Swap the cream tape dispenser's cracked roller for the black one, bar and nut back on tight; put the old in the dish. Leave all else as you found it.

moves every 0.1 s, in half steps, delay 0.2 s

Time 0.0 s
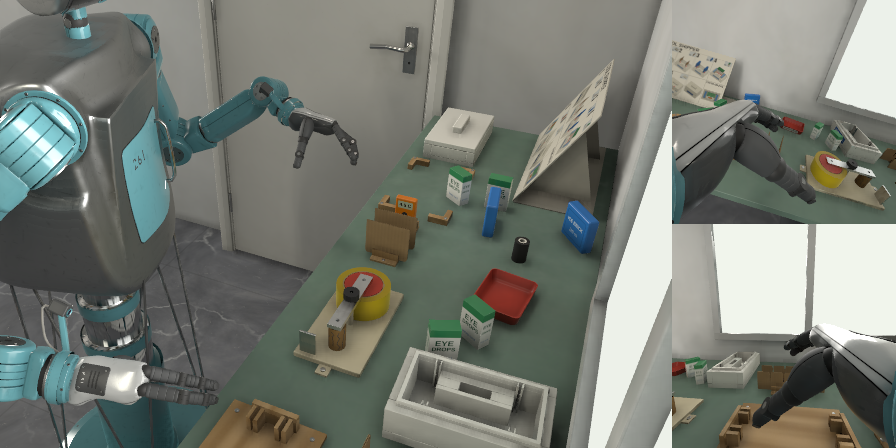C534 R450666401571558541569457442096t515488623i521606624m504606625e339655433 L496661551512553416401509492096t515512623i521394624m504394625e405676601

hold
R500494500e503502505 L500494500e498490510
R500480500e508498512 L500480500e499470525
R498464501e511488513 L498464501e497450535
R498452501e506476508 L498452501e499440534
R500446500e505470502 L500446500e502438532
R502450499e504468500 L502450499e502442526
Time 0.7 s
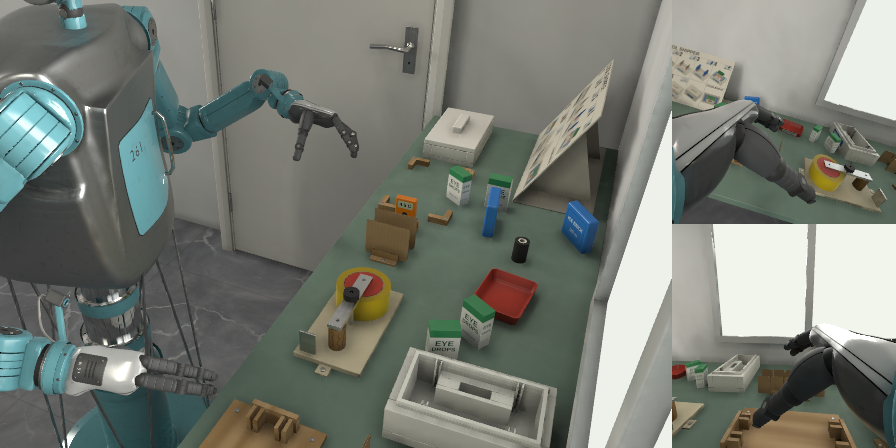C534 R450660402571558541569457442096t515488623i521606624m504606625e341654435 L496655551512553416401510492096t515512623i521394624m504394625e405670605

R502456499e503468501 L500456500e500444522
R500466500e504468503 L500464500e495444522
R500480500e504476507 L500480500e495452521
Re503490505 Le495474513
hold
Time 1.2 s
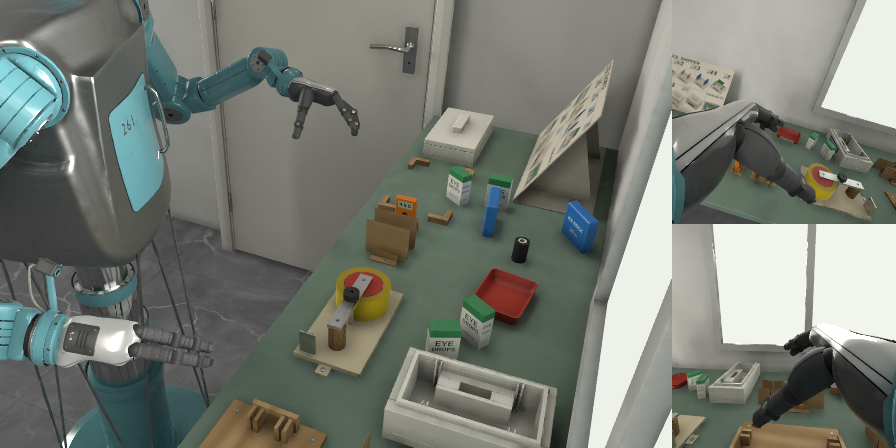C534 R450648402570558541569457442096t515488623i521606624m504606625e342644436 L496643551512553416401509492096t515512623i521394624m504394625e405652613

hold
hold
hold
B502502496
B508509484
B516519468
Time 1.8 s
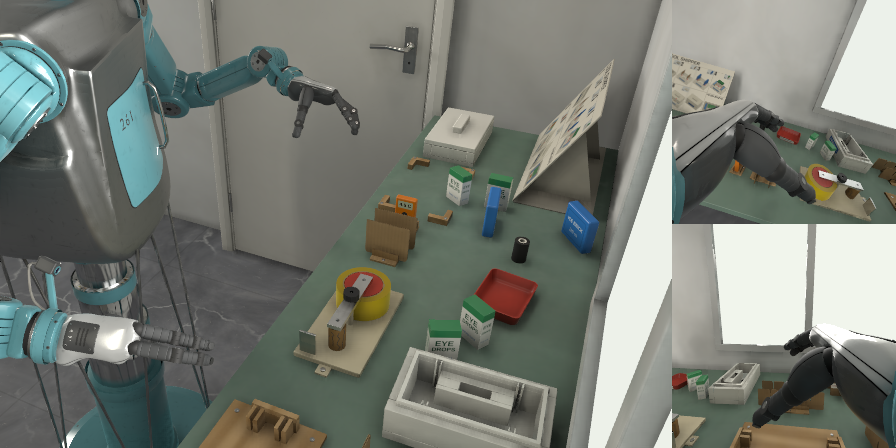C534 R450648401571558540569457442096t515488623i521606624m504606625e342644436 L496643551512553416401509492096t515512623i521394624m504394625e405651614

B524527453
B530533442
B533536436
B534537435
B532535439
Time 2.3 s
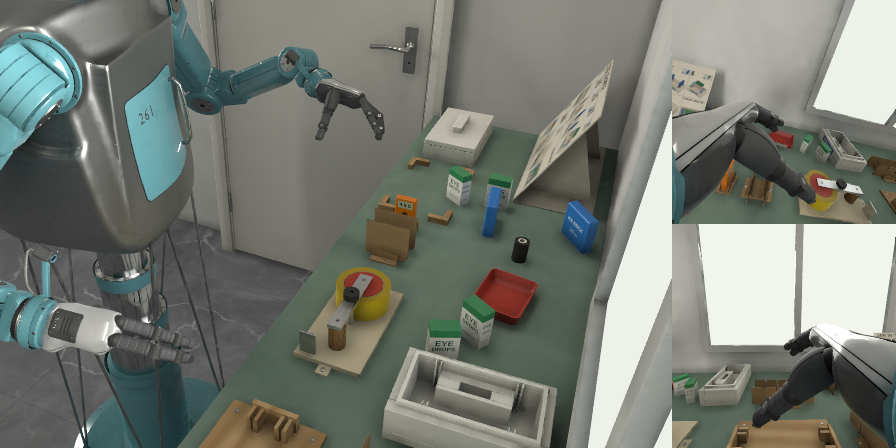C534 R445648404575558530560457433096t515488623i521606624m504606625e342644453 L511643546501553415401510505096t515512623i521394624m504394625e429651621

B527530447
L499500499 B520523459
B512514474
hold
hold
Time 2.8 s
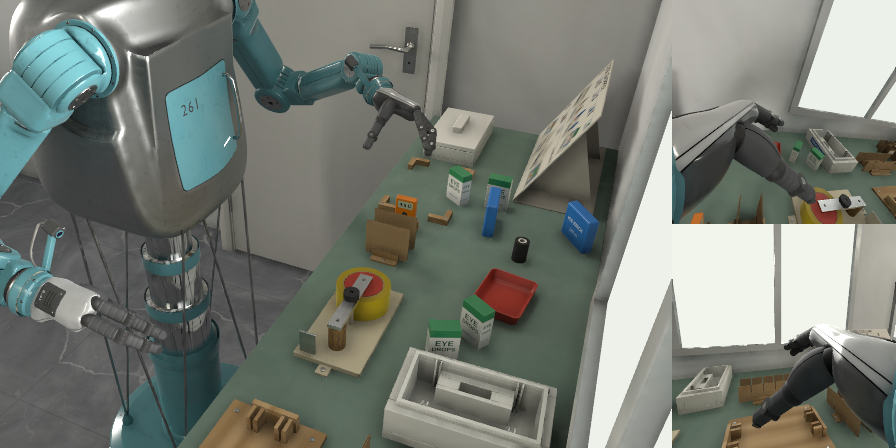C534 R438648409580558513545457422096t515488623i521606624m504606625e348644479 L533644534482553417404509527096t515512623i521394624m504394625e468651624

hold
hold
hold
hold
hold
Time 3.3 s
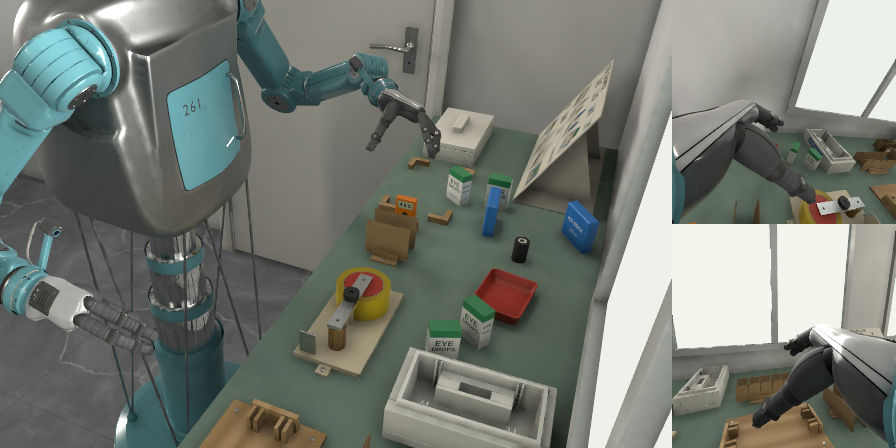C534 R436648409580558512543457421096t515488623i521606624m504606625e348644480 L533644532481553418405509528096t515512623i521394624m504394625e471651624

hold
hold
Ri501500500m501500500
Ri502500500m502500500
hold
hold
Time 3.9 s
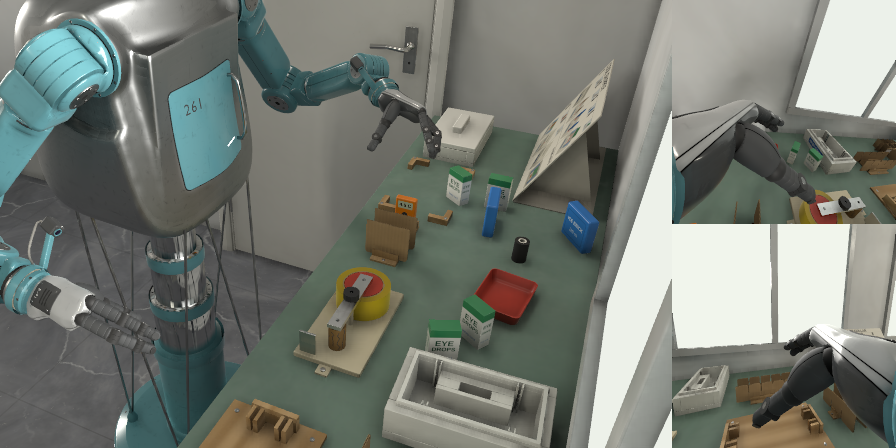C534 R436648409580558512543457421096t515488623i522605624m505606625e348644481 L533644532481553418405509528096t515512623i521394624m504394625e471651624

hold
Ri501500500
hold
R503502503500498500500t500503501i500494501m500497500
R516504515500490503500t500508501i500488501m500491500
R534510531502480504500t500511501i500486501m500488500
R556516551503466508500t500512500i500488500m500488500
R572520566503456511500t500511500i500489500m500488500
R583522576502450513500t500511500i500496500m501489500
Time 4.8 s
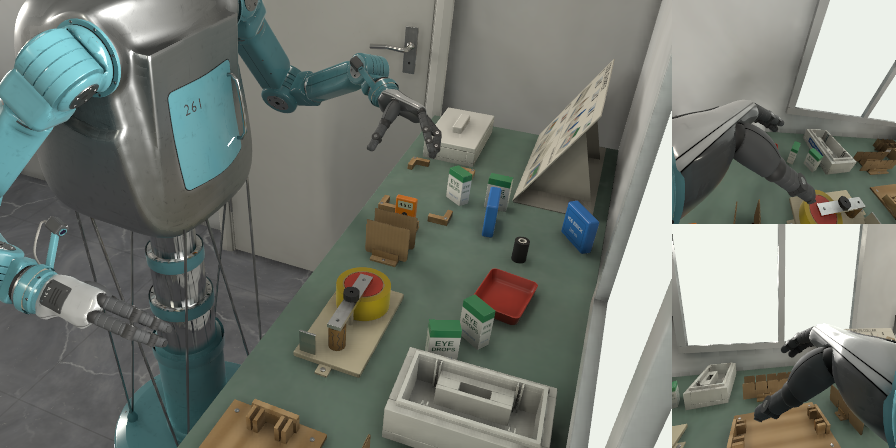C534 R440649413578559518550458424086t515495625i524594626m506598625e348644478 L533644532481553418405509528096t515512623i521394624m504394625e471651624

R587524580498448514500t500507500i500496500m501495500
R589522581492450517500t500501500i501500500m500499500
R590522582485452519500t500513499i500492499m500494499
R590522585478452521500t500502500i500499500m500498500
R590520588473454521500t501516499i499493500m500492499e598506411
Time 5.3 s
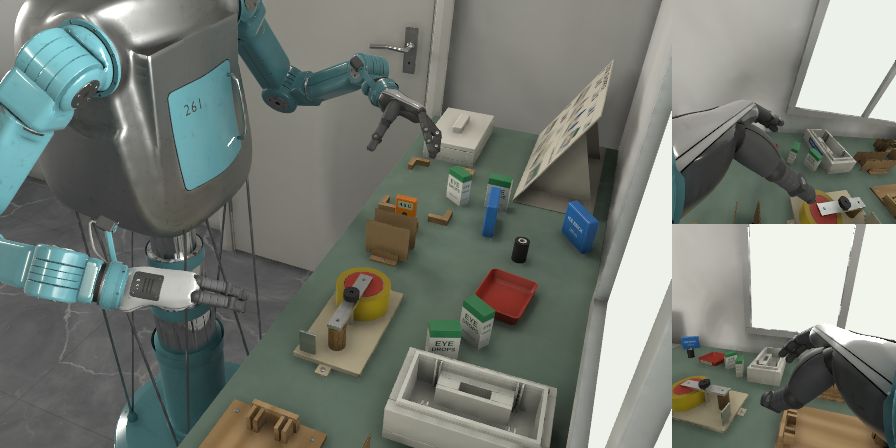C534 R463656436552570549585467458062t515508624i524584626m506586625e358645452 L533644532481553418405509528096t515512623i521394624m504394625e471651624

R590520588464460521500t500496500i500503500m500501500e617512428
R590520588458464522500e637518452
R589520590453468519500e652520476
R589522592448474518500e662520504
R588524591447478516500t500498500e663516530
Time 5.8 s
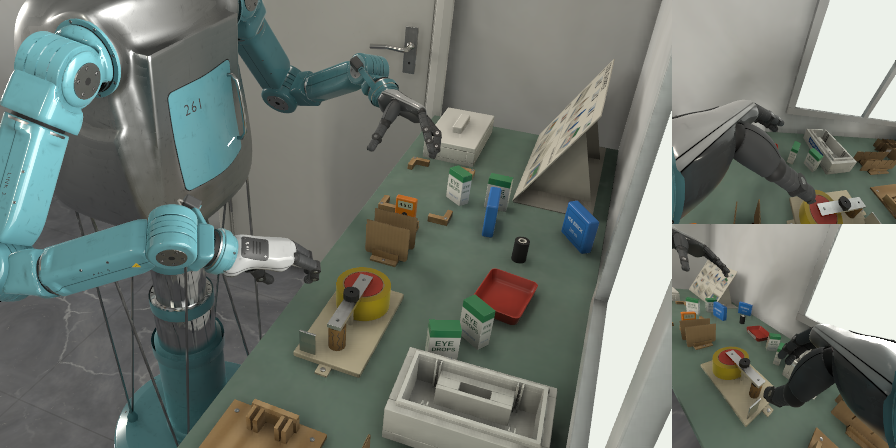C534 R486663459517591538598481502054t515513624i524583625m507582625e390648436 L533644532481553418405509528096t515512623i521394624m504394625e471651624

R580528584451484515500
R562542565468498511500
R545552546485512505500
R525548529494514500500
R515536516499512499500
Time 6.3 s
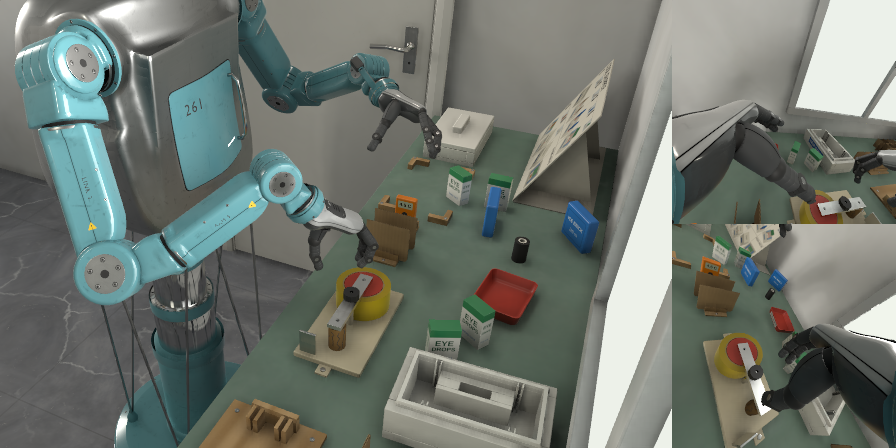C534 R504672477500600502598500519058t515510624i524583625m507583625e419651444 L534644532481553418405509528096t515512623i521394624m504394625e471652624

R507520507
R501506501501502499500
R500500500
hold
R500504500t500504500i500496500m500497500
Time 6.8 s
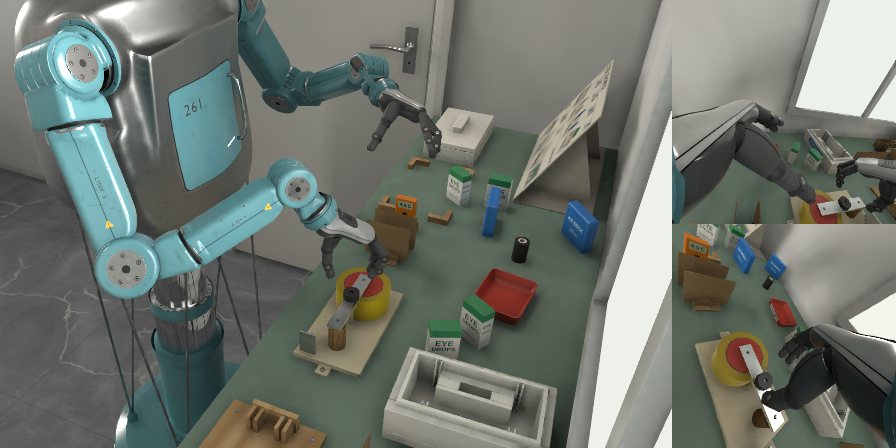C534 R508679481500600500599500511058t515510624i524583625m507583625e422654450 L533644532481553418405509528096t515512623i521394624m504394625e471651624

R500518500t500506500i500495500m500495500
R499534499500502500500i500495500
R499542499t500505500i500495500m500496500
R499544499t500504500i500495500m500496500
R500536500t500504500i500495500m500496500
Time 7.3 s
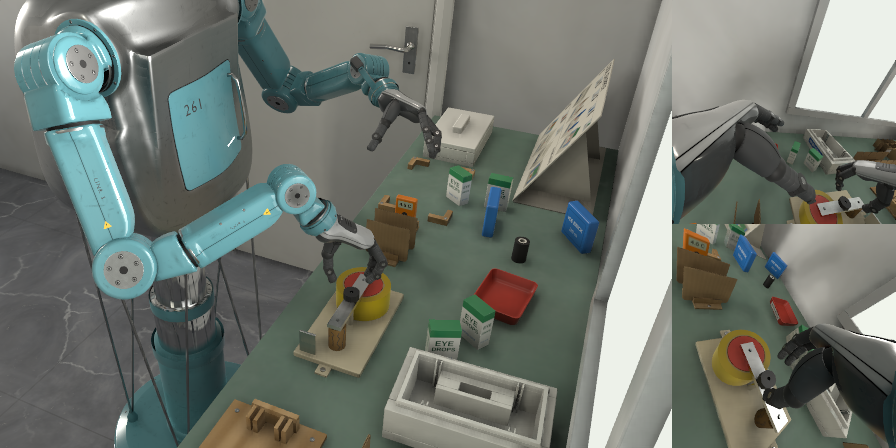C534 R508683481500600500599500510049t515515624i524579625m507579625e420654451 L533644532481553418405509528096t515512623i521394624m504394625e471651624

R500524500t500503500i500495500m500496500
R500512500500502500500t500504500i500496500m500496500
Ri500496500m500496500
Rt500504500i500496500m500496500
Rt500504500i500496500m500496500
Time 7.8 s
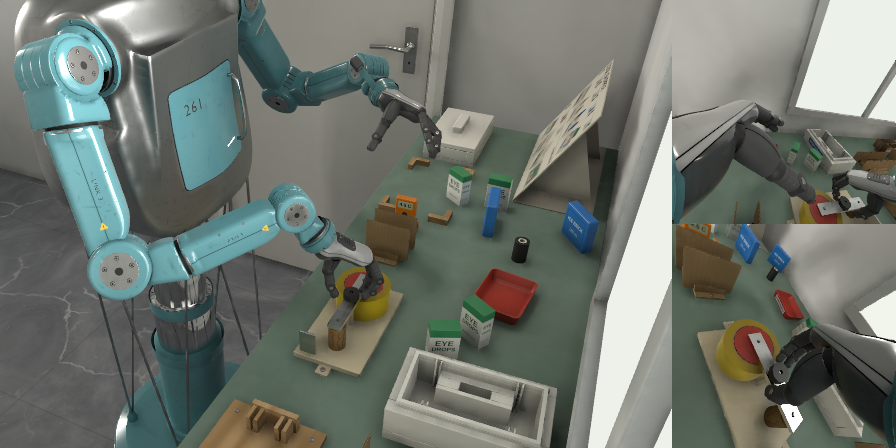C534 R508691481500600500600500509037t515520624i524572625m506573625e418656452 L533644532481553418405509528096t515512623i521394624m504394625e471651624

Rt500504500i500496500m500496500
Rt500504500i500501500m500501500
Rt500504500
Rt499504500
Rt499504500
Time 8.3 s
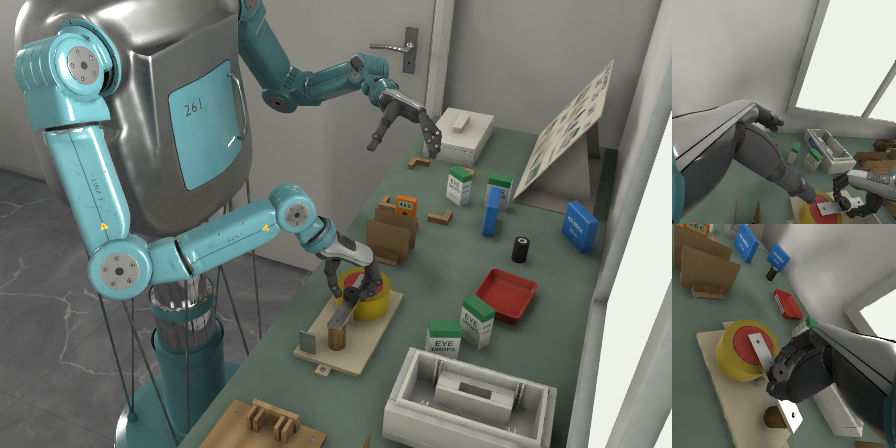C534 R508691481500600500600500509028t516526624i524569625m506570625e418656452 L533644532481553418405509528096t515512623i521394624m504394625e471651624

R500500500500490500500t500504500
R500500500500452500500t500504499i500497500m500498500
R500502500500416500500t501510497i499494499m500495499
R501502499500400500500t501511496m500494498
R501500499500398500500t500513496i499495499m500493498
R503498500503396500500t500515496i499495499m500493498
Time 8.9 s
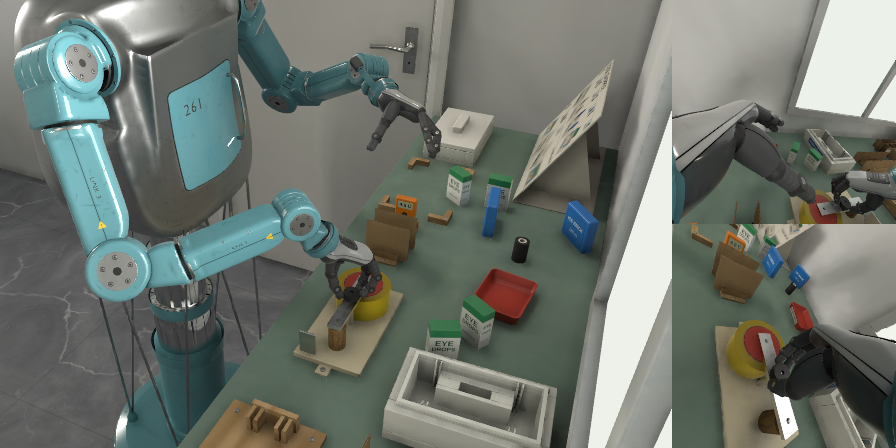C534 R508692481500600499587501549024t516530624i524567625m506571625e423648441 L533643532481553418405510528096t515512623i521394624m504394625e471651624

R503498500503396500500t499516495i499494498m500492498
R503498503501396501500t499519494i499493498m500492497
R502498504500396500500
R502498504500396500500
R500498506501404501500
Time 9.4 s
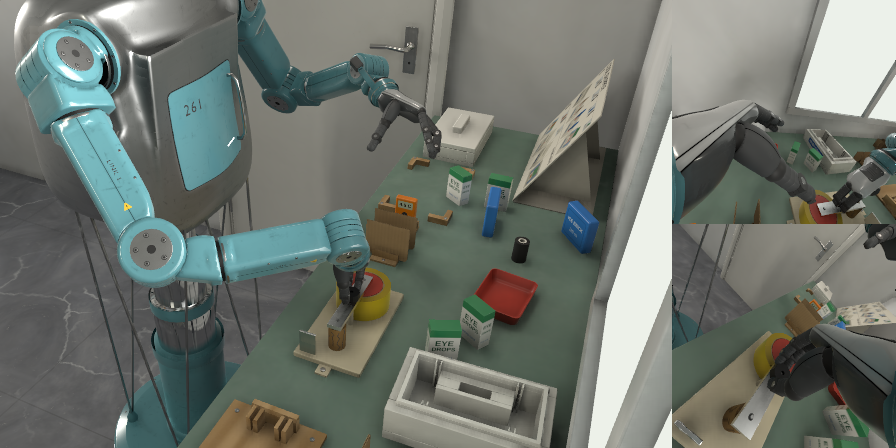C534 R508692480500600499512501599023t517530624i523566625m506569624e443637442 L533644532481553418405509528096t515512623i521394624m504394625e471652624

R502498507501440501500
hold
R499498507
hold
R500500500500500500500
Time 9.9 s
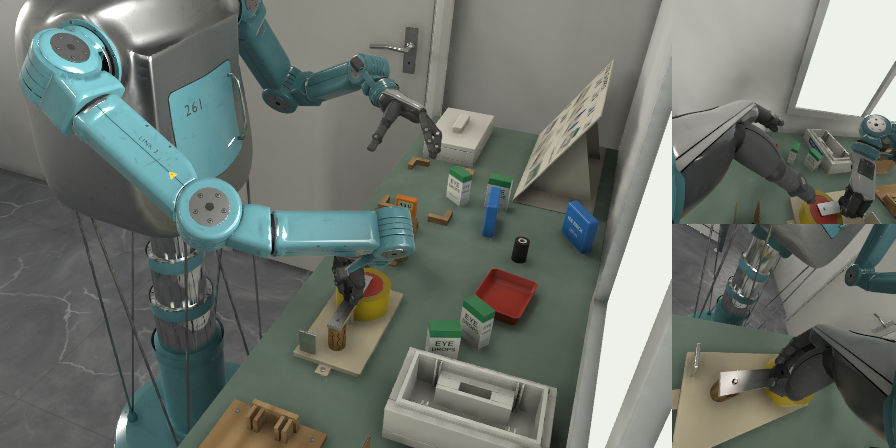C534 R508691480500600500459500591023t517529624i523566625m506569624e454630450 L533644532481553418405509528096t515512623i521394624m504394625e471652624

Rt498519494i500495499m500493498
hold
R500500503
R500500500
hold
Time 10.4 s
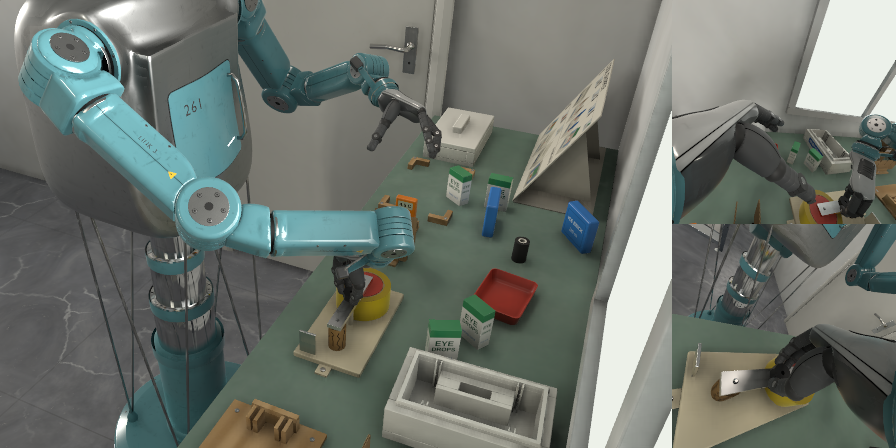C534 R508691480501600500459500591023t516530624i524566625m506570625e454630450 L533644532481553418405509528096t515512623i521394624m504394625e471651624

hold
hold
R499500507t499516494
R499498510t500507498i500498499m500496499
R499498510t501500500i500501500m500501500
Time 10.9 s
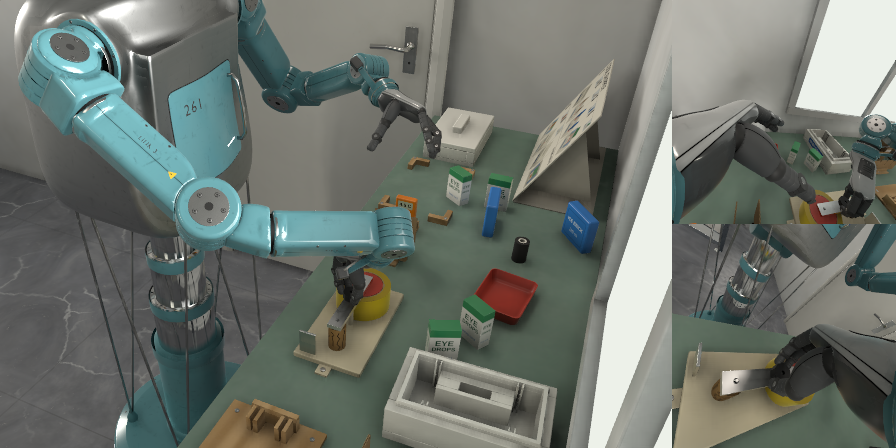C534 R508691479500600500459500591023t515530624i524566625m506570625e454630449 L533644532481553418405509528096t515512623i521394624m504394625e471651624

R499498507500508500500t501500500i500502500m500502500
R499500507500544500500t500500499i500503500m500503500
R499502504500584500500t499501499i500503500m500503500
R499500501503606500500m500501500
R499500501503612500500m500499500
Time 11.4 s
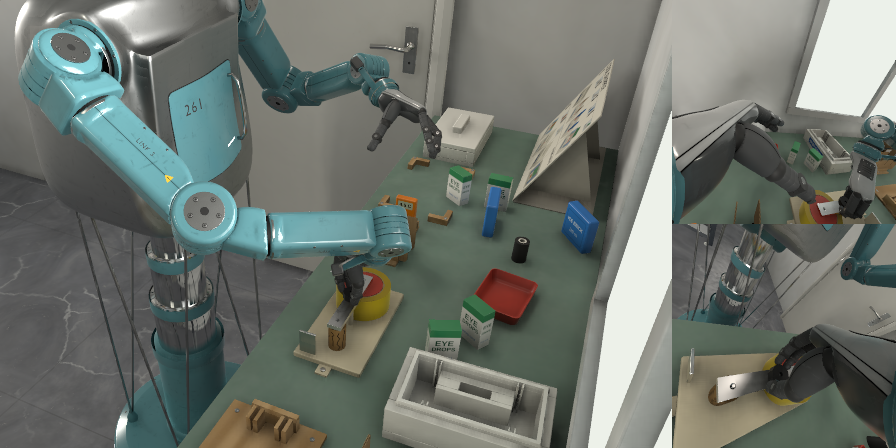C534 R509691481500600499480501598030t515525624i524568625m506572625e446635444 L534644532481553418405509528096t515512623i521394624m504394625e471651624

R499500501501612499500m500497500
R499500501501612499500t501503500
R500500503501610499500
R501500501501610499500
R503498500501612499500
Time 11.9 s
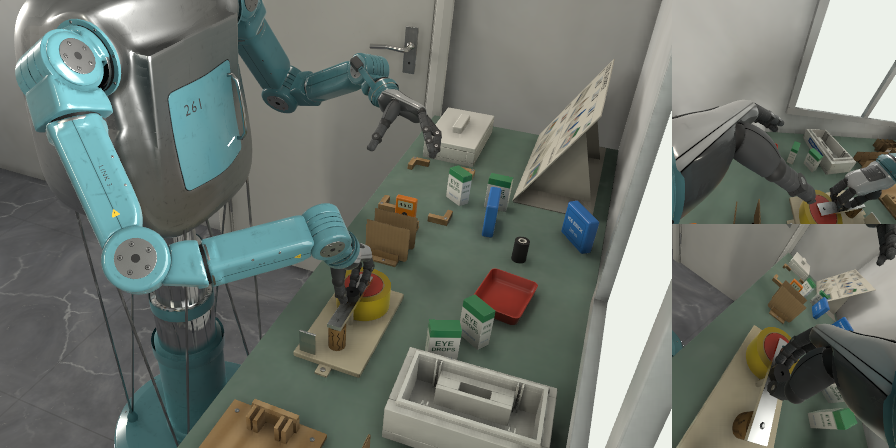C534 R508692481499600499572501569028t515527624i524569625m507570625e425646439 L533644532481553418405509528096t515512623i521394624m504394625e471651624

R503498500500612497500
R500498500499612499500
R499500499499614499500e518526581
R501500499499614499500e538508570
R501500496497606500500t500499500
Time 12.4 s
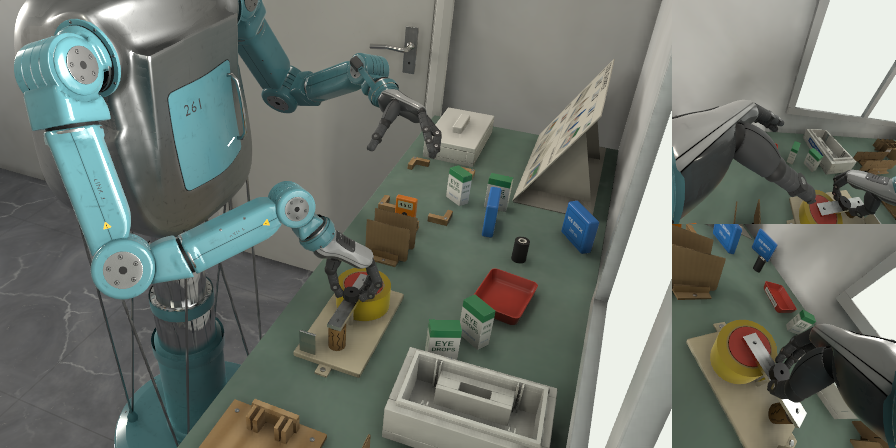C534 R508692481499600501597501475027t515527624i524570625m507570625e420657458 L533644532481553418405509528096t515512623i521394624m504394625e471652624

R500498500497566500500
R500498503499526499500
hold
R499500499
Rt500499500m500498500
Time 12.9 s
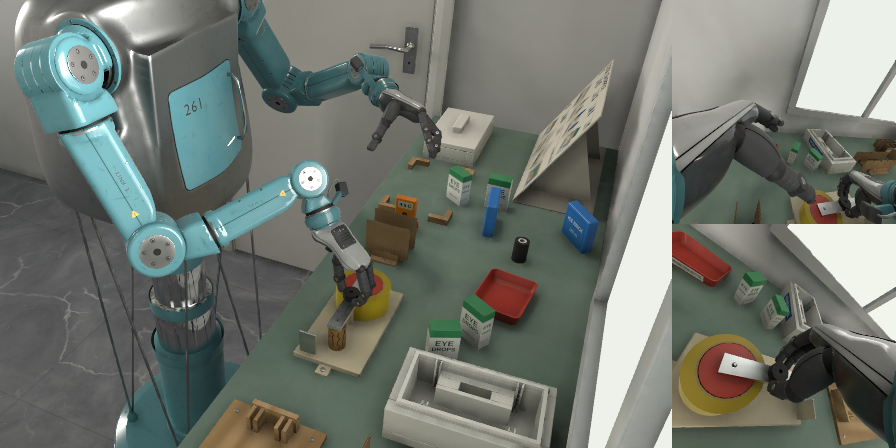C534 R509691481500600501565500424028t515526624i524570625m507570625e426658470 L533644532481553418405509528096t515512623i521394624m504394625e471651624

Ri500497500m500496500
R500500500499498501500
Rm500501500
R500500500t500504499i499500500m500499499
Rt501512497i499496499m500495498
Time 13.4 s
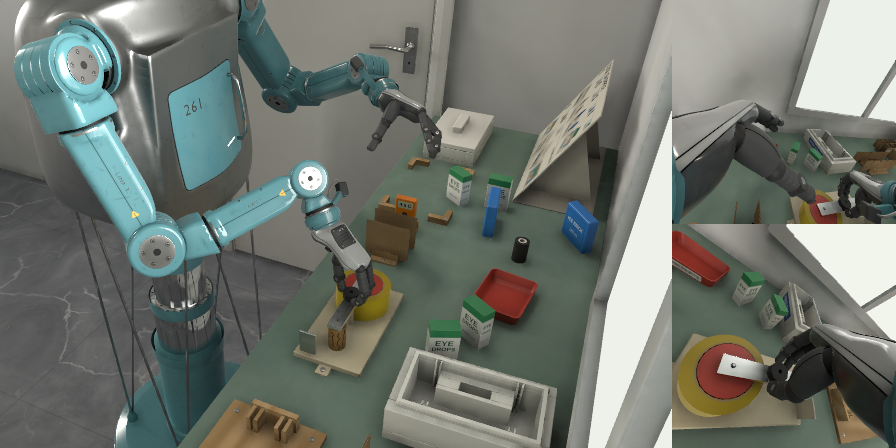C534 R508691481500600500565500424027t515525624i524568625m507568625e426658470 L533644532481553418405509528096t515512623i521394624m504394625e471651624

R500500500500492500500t502518495i499493498m499492497
R500500500500454500500
R501500499500414500500i499492498m500492498e469490412
R500500500501394499500m500493498
R500500500503390500500t501513497i499493499m500494499
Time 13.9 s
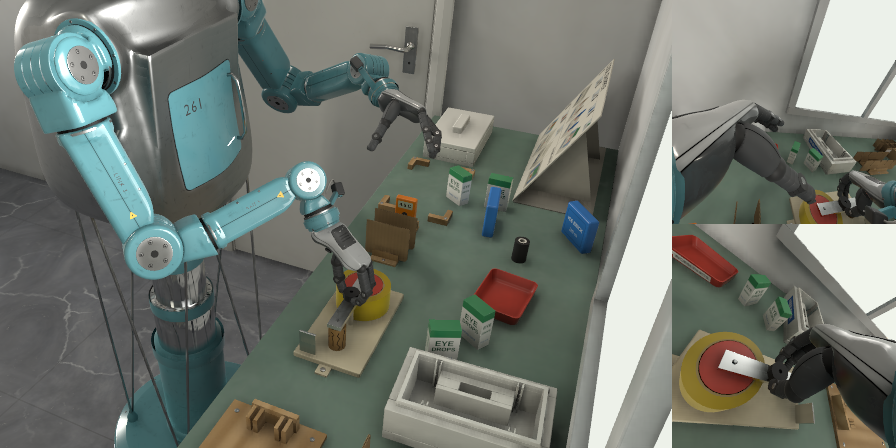C534 R508692481500600500575500434023t515529623i524568625m506567624e424658466 L533644532481553418405509528096t515512623i521394624m504394625e471651624

R500500503501390501500t501515496i499492498m500493498
R500500503501390501500t501517495i499491498m500492497
R499500501501392501500t501518495
R497500503501394501500
R497500503501394501500
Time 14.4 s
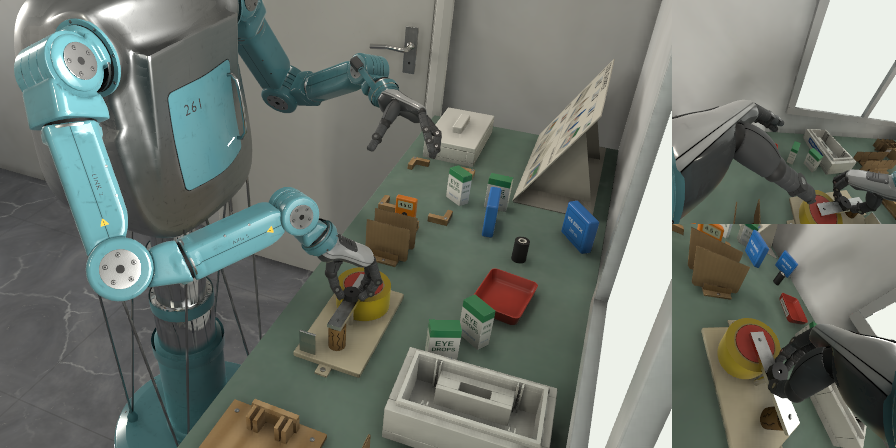C534 R509691480500600499593501537023t515529624i524568625m506566625e424644436 L533644532481553418405509528096t515512623i521394624m504394625e471651624

R497500503501394501500
R497500503501392501500
R497500503501390501500
R497500503500388503500
R494500503500392503500
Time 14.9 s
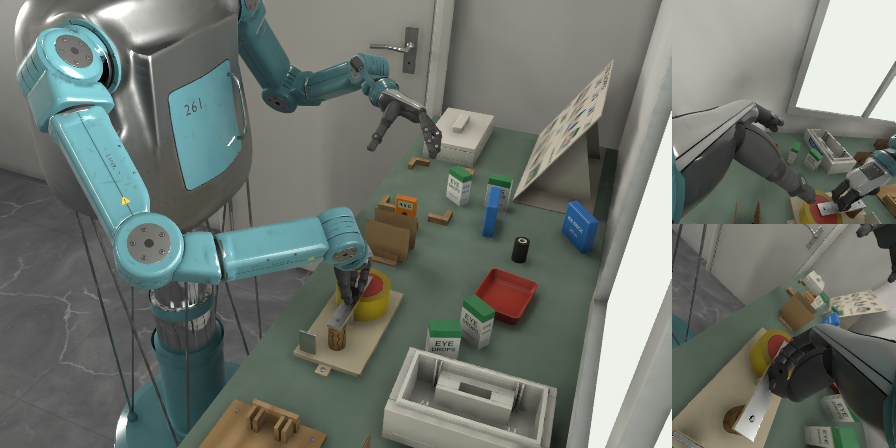C534 R509691480500600499531501595023t514529624i524567625m506567625e437635435 L533644532481553418405509528096t515512623i521394624m504394625e471651624

R494500503500426503500
R494500503499468501500t504518494
hold
hold
R500500500500500500500
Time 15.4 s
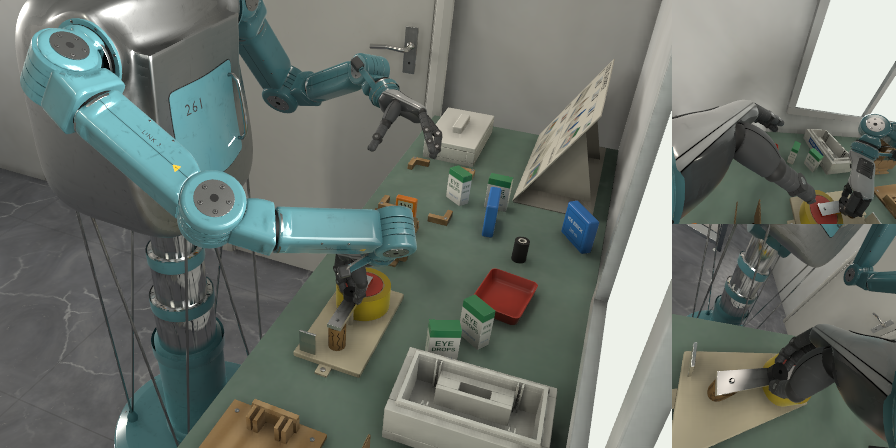C534 R509691480500600500459500591023t513528624i524567625m506566624e455627449 L534644532481553418405509528096t515512623i521394624m504394625e471651624

hold
hold
hold
R500500500500500500500
hold
hold
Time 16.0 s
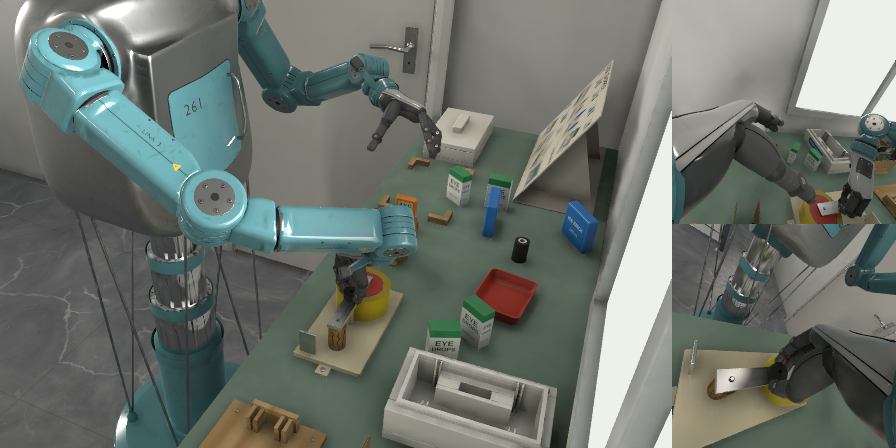C534 R510691480501600500458500591023t515529624i524567625m506566624e456627449 L533644532481553418405509528096t515512623i521394624m504394625e471651624

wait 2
R496500502t502510498i499495499m500496499
R493500502499500501500t500501500i500499500m500499500
Rt500499500i500501500m500501500
R494500500499510501500i500502500m500502500
R496502499499550501500t501500500i500503500m500503500
R499502499500594500500i500502500
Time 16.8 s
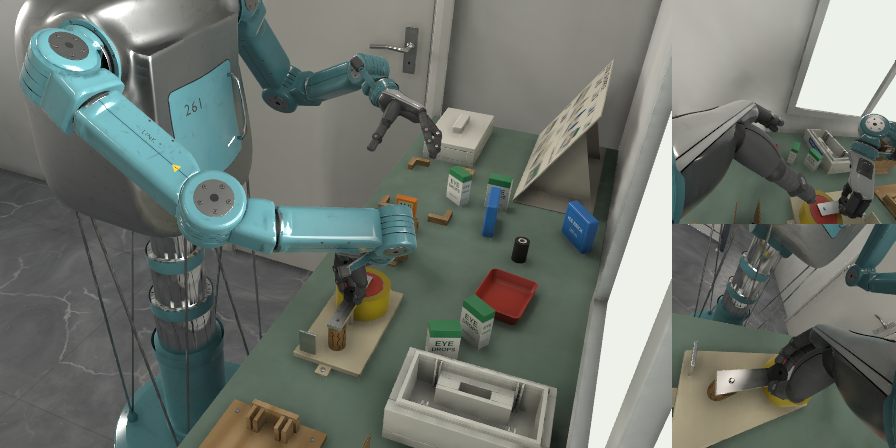C534 R509691481500600500459500591027t514525624i524567625m506567625e455628448 L533644532481553418405509528096t515512623i521394624m504394625e471651624

R499502499501616499500t501500499m500501500
R499498501501620499500
R499498501501614499500
R501498501503610497500
R501498501503608497500e437544510
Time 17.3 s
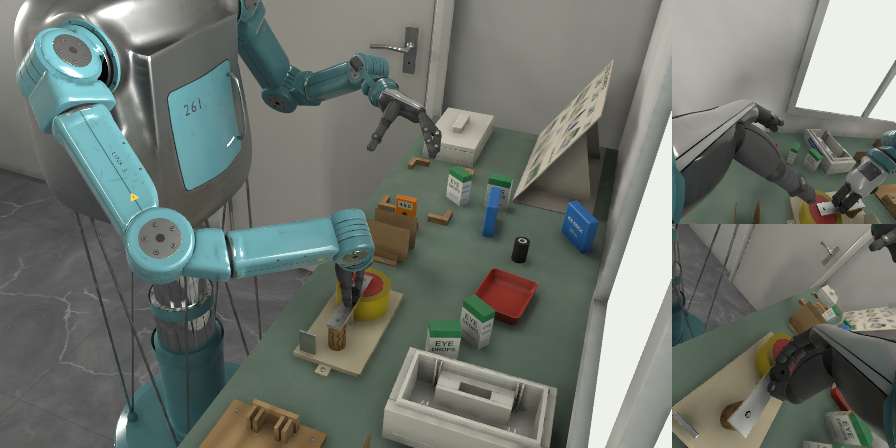C534 R508692480499600498545502589029t514525623i524570625m506570625e432637434 L533643532481553418405509528096t515512623i521394624m504394625e471651624

R501498501501608499500m500499499
R501500501501612499500
R501498501500618497500i500499500
R500498500499622499500m500499500
R501498499499624499500
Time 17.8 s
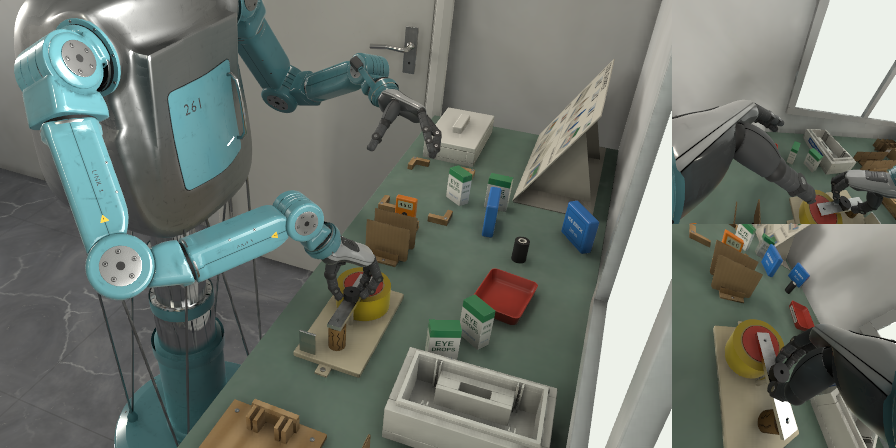C534 R508692481499600501599501510029t514525623i524570625m506569624e421651445 L533644532481553418405509528096t515512623i521394624m504394625e471651624

R501498499497624500500
R500500500497622500500e550508617
R500498503496596499500t500499500e550492578
R499498501496548499500
hold
